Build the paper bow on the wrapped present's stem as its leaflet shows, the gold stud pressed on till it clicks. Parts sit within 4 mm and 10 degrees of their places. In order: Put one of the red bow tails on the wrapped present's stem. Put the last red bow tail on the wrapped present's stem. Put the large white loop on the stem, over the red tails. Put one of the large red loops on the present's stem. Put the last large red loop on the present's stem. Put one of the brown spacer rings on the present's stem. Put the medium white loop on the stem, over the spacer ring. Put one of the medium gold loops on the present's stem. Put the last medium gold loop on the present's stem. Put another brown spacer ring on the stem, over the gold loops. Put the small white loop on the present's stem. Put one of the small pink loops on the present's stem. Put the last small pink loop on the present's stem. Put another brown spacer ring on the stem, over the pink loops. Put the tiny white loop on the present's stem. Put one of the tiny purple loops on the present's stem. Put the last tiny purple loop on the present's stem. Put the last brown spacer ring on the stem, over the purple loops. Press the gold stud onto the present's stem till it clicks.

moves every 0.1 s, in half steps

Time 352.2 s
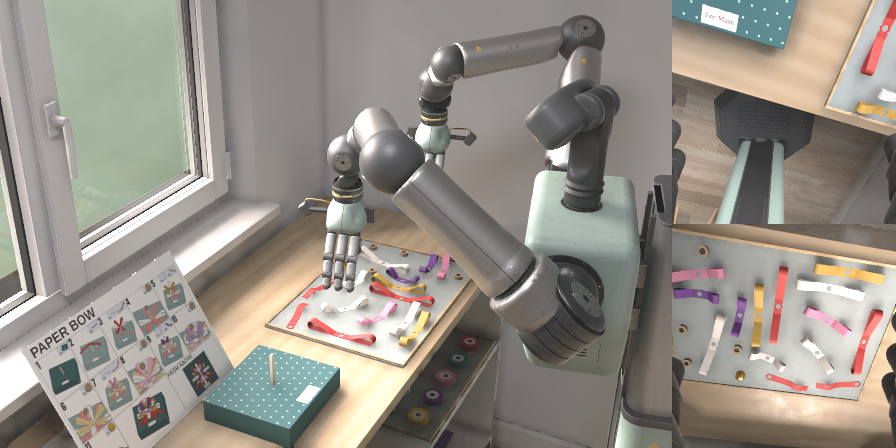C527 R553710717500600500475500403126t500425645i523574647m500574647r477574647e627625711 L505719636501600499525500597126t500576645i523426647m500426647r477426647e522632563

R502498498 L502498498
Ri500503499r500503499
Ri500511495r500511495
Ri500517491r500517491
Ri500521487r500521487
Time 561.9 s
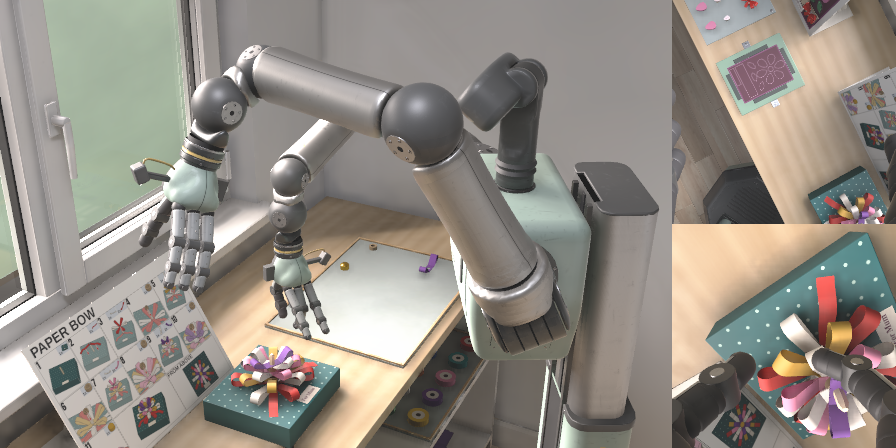C527 R474755649499600495560497420036t500472645i523599632m500526646r477603629e513657706 L439657530464591477447501585126t500576645i523426647m500426647r477426647e528596507

R508500626500492500500e585518563
R511510623502490500500e578522550
R515524621502488500500e573530542
R517536617502488500500e564530533
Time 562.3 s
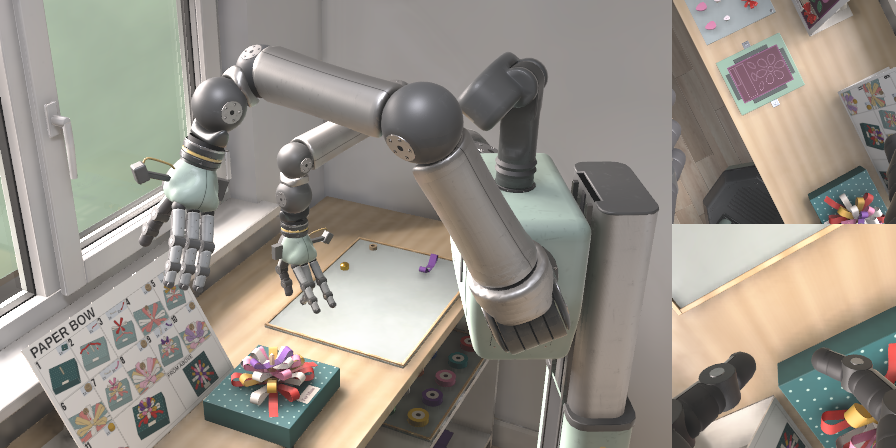C527 R476757673500600495565496424036t500472645i523599632m500526646r477603629e531662719 L438657531464591477447501585126t500576645i523426647m500426647r477426647e528596507

R520546614502490500500
R526546614502490500500
R533538615502488500500
R537524615502488500500
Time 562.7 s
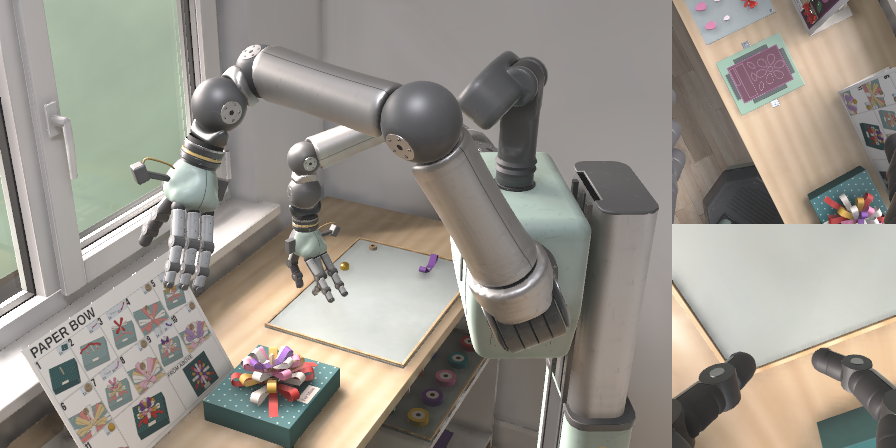C527 R482768701502600495572495431036t500472645i523599632m500526646r477603629e545669724 L438657531464591477447501585126t500576645i523426647m500426647r477426647e528596507

R545512618502490500500
R551504617502490500500
R556502613502488500500
R562500608502488500500
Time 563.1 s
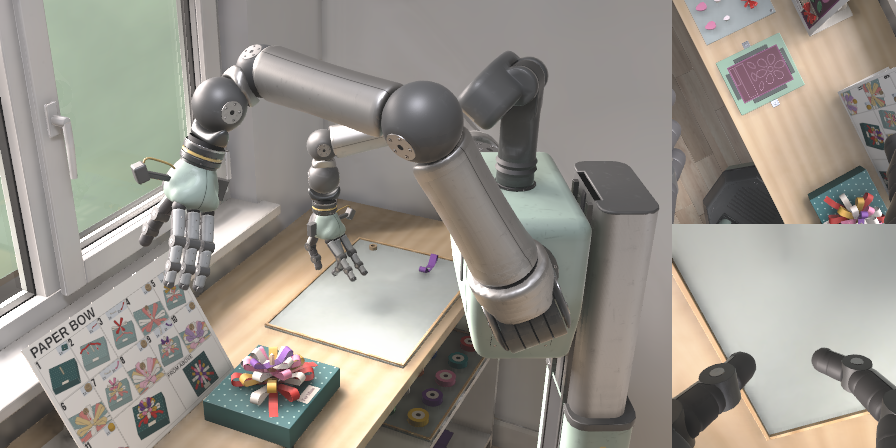C527 R493769727503600495577494437036t500472645i523599632m500526646r477603629e559674727 L439657531464590477447501585126t500576645i523426647m500426647r477426647e528596507

R570498603502488500500
R579498598502490500500
R584498591502490500500e550500501
R594498586504488500500e548482499 Le496502504
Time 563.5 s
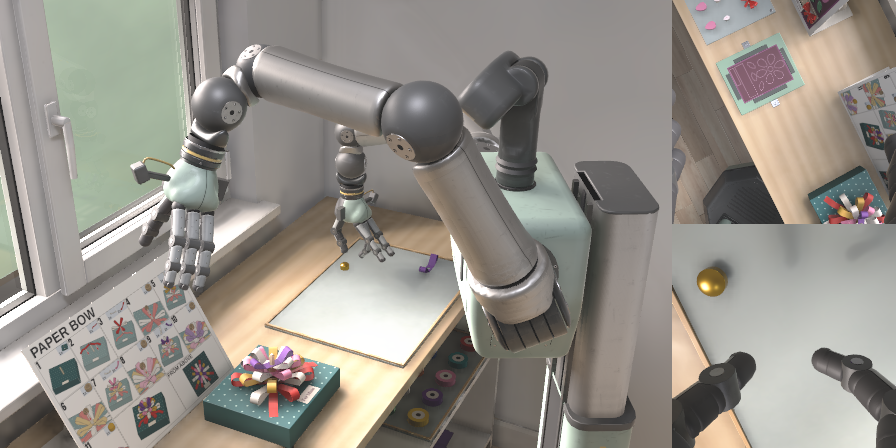C527 R510770748504600495582494444036t500472645i523599632m500526646r477603629e572676727 L438657531464590477447501585126t500576645i523426647m500426647r477426647e528596507

R601498580504488498500e548472497
R604500571504488498500e546466493
R607504561502488500500e543464491
R614508554502490500500
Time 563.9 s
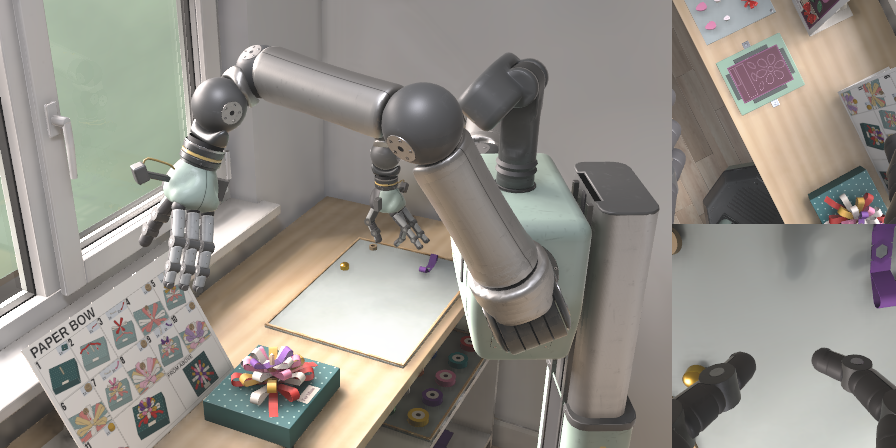C527 R534771763506600496587493451036t500472645i523599632m500526646r477603629e582669726 L438657531464591477447501585126t500576645i523426647m500426647r477426647e528597507

R618514546502492500500
R614518534502492500500
R601522523
R580522515502498500500
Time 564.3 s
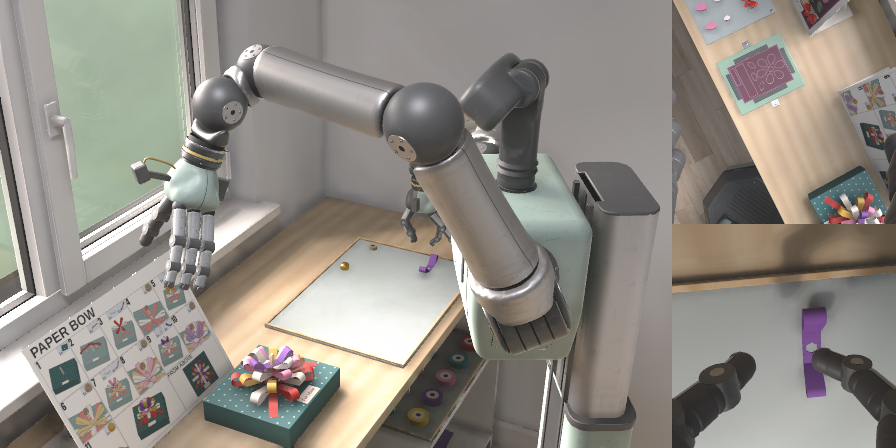C527 R554775770506600497589493455036t500472645i523599632m500526646r477603629e592665723 L439656531464590477447501585126t500576645i523426647m500426647r477426647e528597507

R551520509
R525514503e504510500
R508504499
R504498498
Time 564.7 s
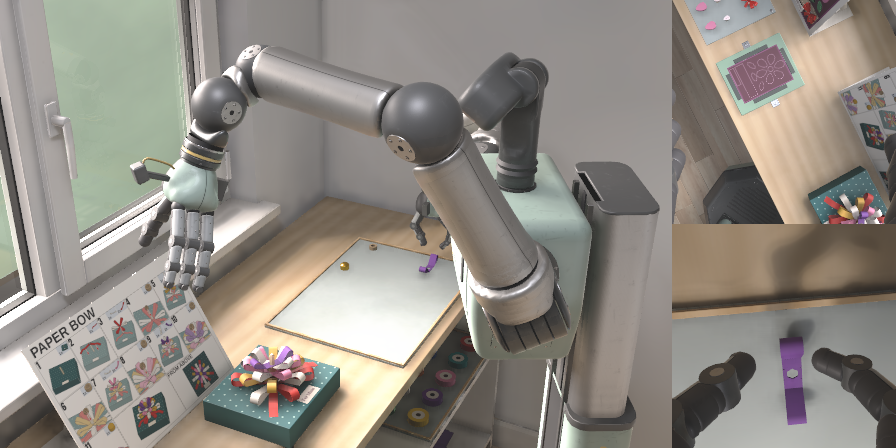C527 R561779771506600497589493456036t500472645i523599632m500526646r477603629e595666722 L438657531464591477447501585126t500576645i523426647m500426647r477426647e527597507

hold
hold
hold
R503500494t500501500i500504497m500499500
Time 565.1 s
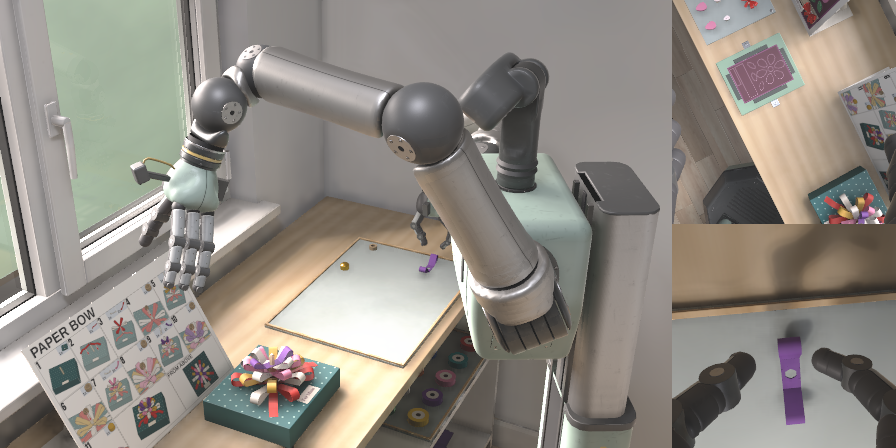C527 R562779771506600497589493455036t500472645i523599632m500526646r477603629e595665722 L438657531464591477447501585126t500576645i523426647m500426647r477426647e527597507

R505504491
R507512489t500505499i500502498m500492499r500498502
R505520487t500501500i500501499m500500501r500500501
R503528492500500500500i500501499m500500501
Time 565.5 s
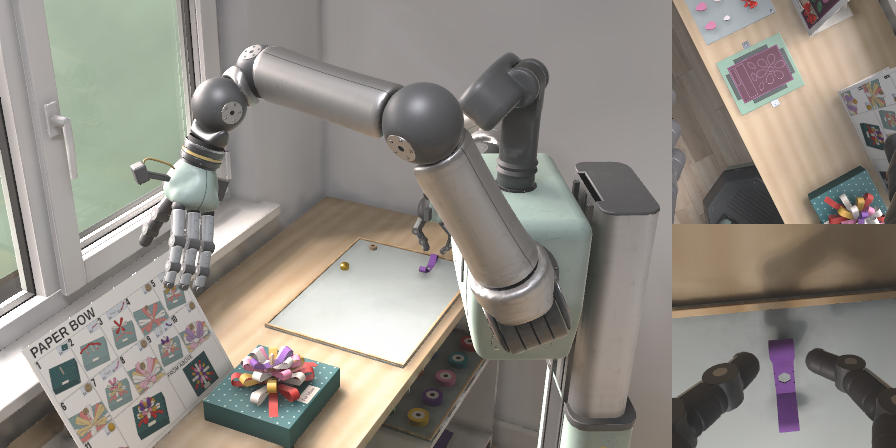C527 R563782769506600497589493455030t500475644i523602630m500522646r477603629e596666722 L438657531464590477447501585126t500576645i523426647m500426647r477426647e527597507

R502530496t500508498i500498502m500489497r500499501
R502520498t500500501i500501499m500499500r500500499
R502510498t500503500i500500499m500495499r500501499
R502504498t500498501i500501499m500505501r500502498
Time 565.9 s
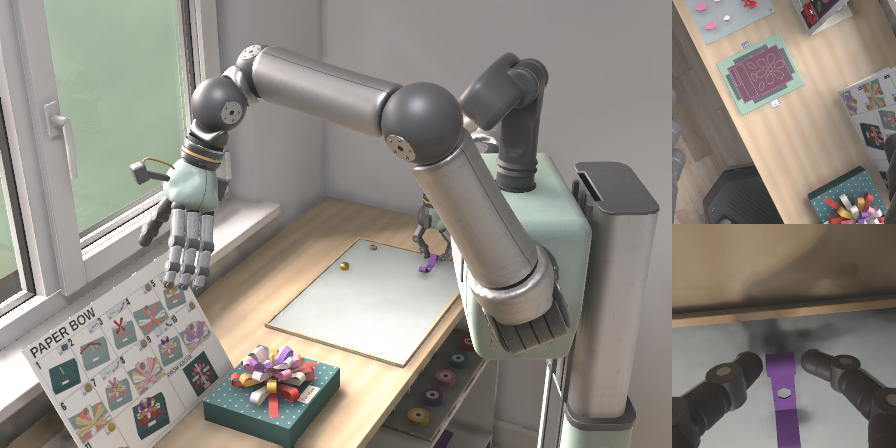C527 R563787769506600497589493455024t500477645i523600631m500518646r477600631e593668723 L438657531464591477447501585126t500576645i523426647m500426647r477426647e527597507

Ri500503497
Ri500503498
Ri500503497
Rt500501500i500502498m500499500r500502498
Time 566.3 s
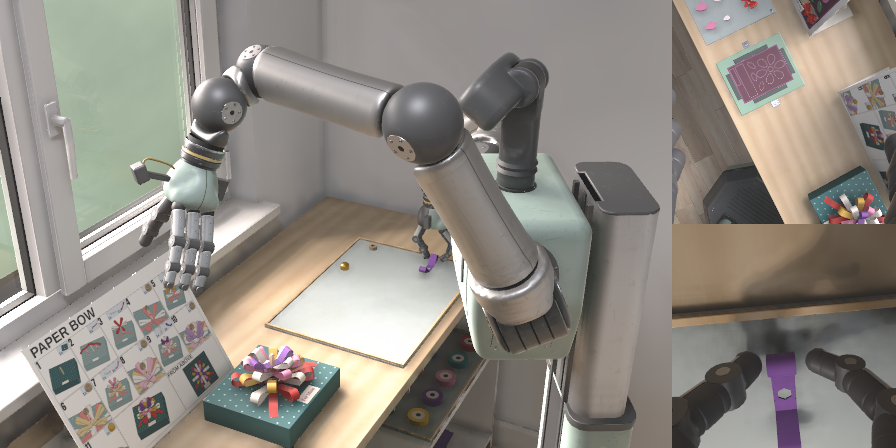C527 R562787769506600497589493455028t500476645i523602630m500522646r477601631e593668723 L438657531464590477447501585126t500576645i523426647m500426647r477426647e527597507

Rt500505500m500496500
hold
Rt500505500m500496500
Rt500501500m500499500
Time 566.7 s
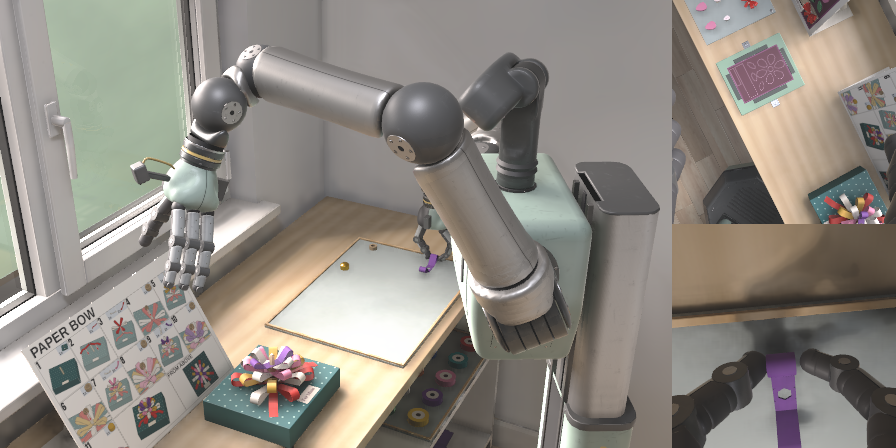C527 R563787769506600497589493455019t500481645i523603629m500518646r477600632e593668723 L438657531464590477447501585126t500576645i523426647m500426647r477426647e527597507

Rt500504499i500498502m500494499r500501499
Rt500501500i500499500m500499500r500503498
Rt500502500i500499501m500498500
Rt500505499i500497503m500494498r500500499
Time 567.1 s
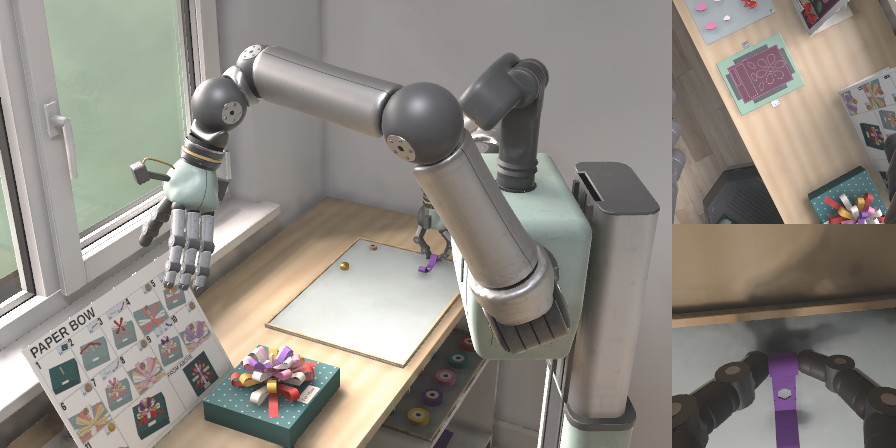C527 R563787769506600497589493455015t500483645i523601630m500515646r477601631e593668723 L438657531464590477447501585126t500576645i523426647m500426647r477426647e527597507

Rt500501500i500501499m500500501r500502499
Rt500499500i500501499m500502501
Rt500498501
hold
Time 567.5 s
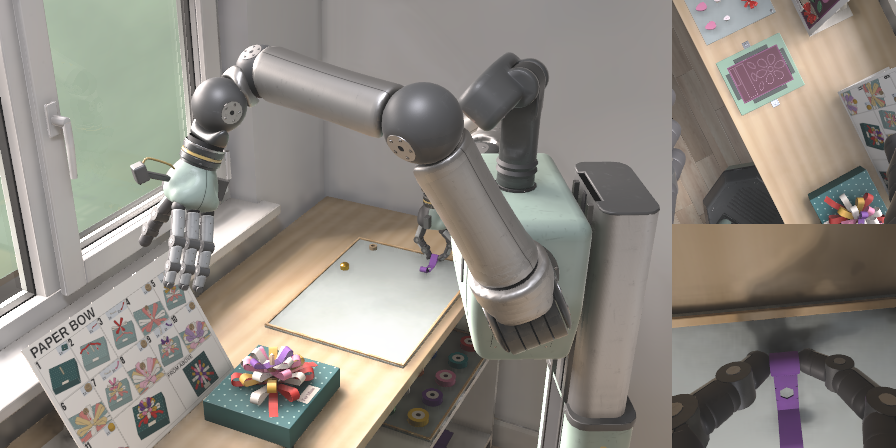C527 R563787769506600497589493455015t500483645i523600632m500515646r477602629e593668723 L438657531464590477447501585126t500576645i523426647m500426647r477426647e527597507

Rt500501500m500499500
Rt500501500
Rt500504498i500501499m500494498r500497503
Rt500501500i500503497m500499500r500501500
hold
Rt500503499i500502499m500495498r500499501
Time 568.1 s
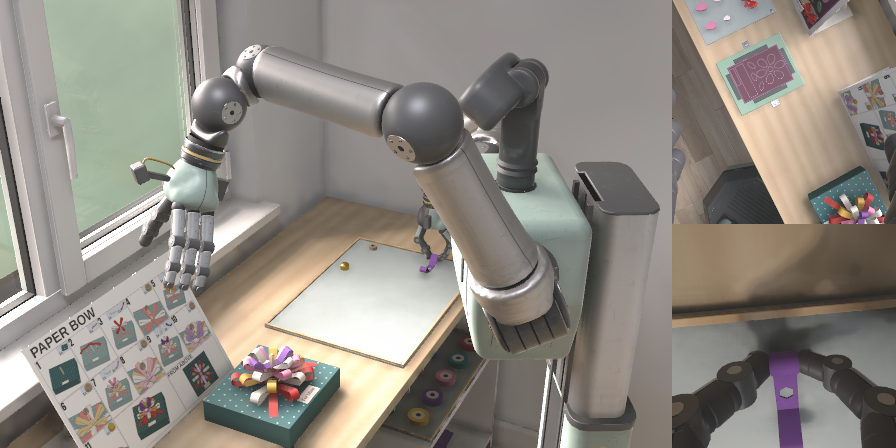C527 R563787769506600497589493455013t500484645i523600632m500514646r477602630e593668723 L438657531464590477447501585126t500576645i523426647m500426647r477426647e527597507

Rt500504499i500499501r500496504
Ri500496503r500495505
R502496498t500504499i500495504r500494504
R502484498i500495504
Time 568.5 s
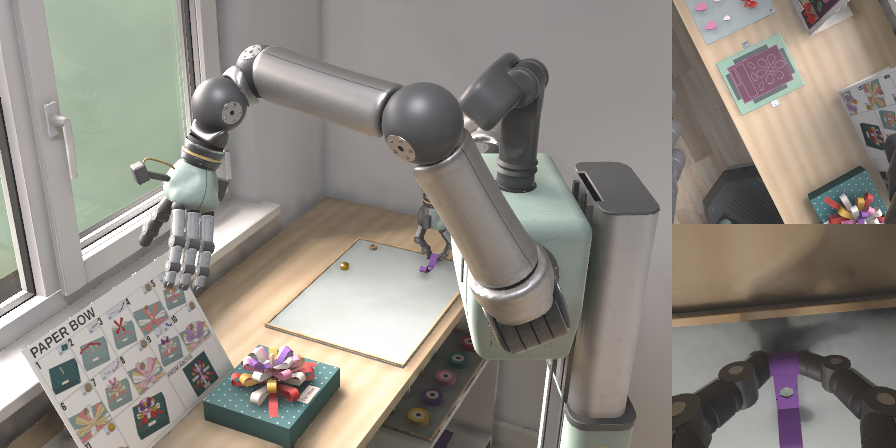C527 R563786769506600497589493455010t500485645i523596635m500513646r477595636e593668723 L438657531464590477447501585126t500576645i523426647m500426647r477426647e527597507

R498470498i500495504r500497502
R473454493
R442448486500498500500i500499501e488494503
R413454477500496500500e471506509
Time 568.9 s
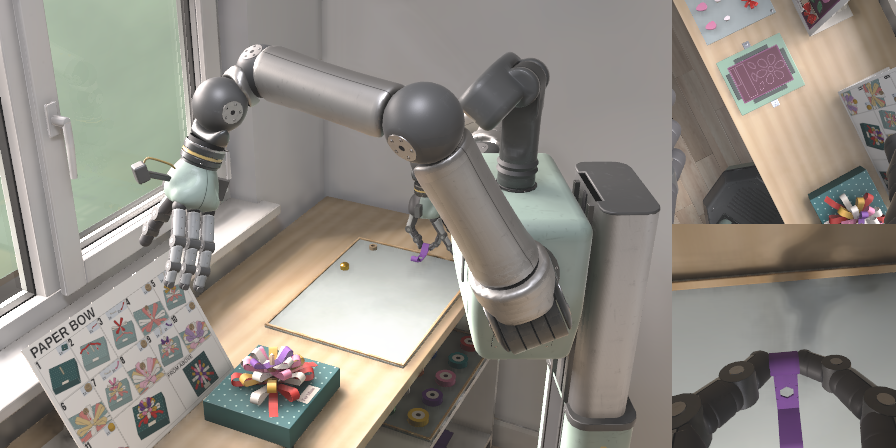C527 R554777767506600497590493456010t500485645i523593637m500513646r477590639e594665722 L439656531464590477447501585126t500576645i523426647m500426647r477426647e527596507

R390462470500494500500e453512513
R385472462500492498500e443514516 Le498502502
R384476452500490498500e441516516
R389480446500488500500e439514513
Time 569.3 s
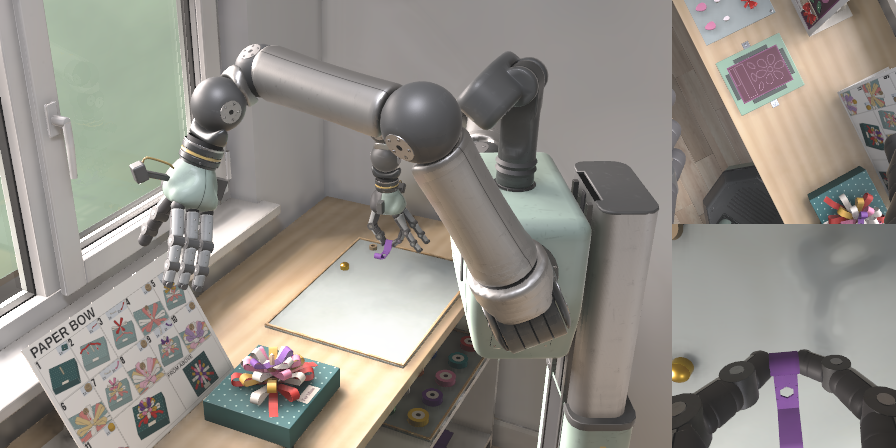C527 R528771759507600498592493462010t500485645i523593637m500513646r477590640e583668725 L438657531464591477447501585126t500576645i523426647m500426647r477426647e527596507

R391488437500488500500
R396492431500488500500
R401494424500488500500
R409496417500488500500
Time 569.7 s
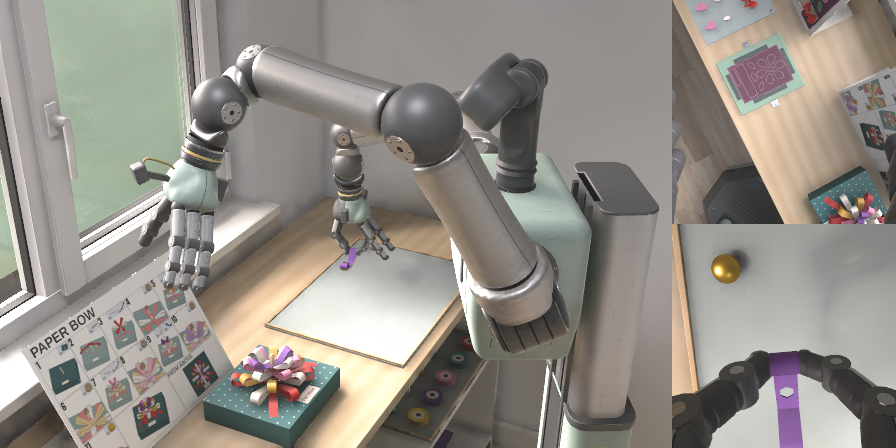C527 R505770743507600499595493471010t500485645i523593637m500513646r477590640e569671727 L438657531464590477447501585126t500576645i523426647m500426647r477426647e527597507

R409496407500488500500
R419496402500488500500
R425496398500486502500
R432496393500486502500
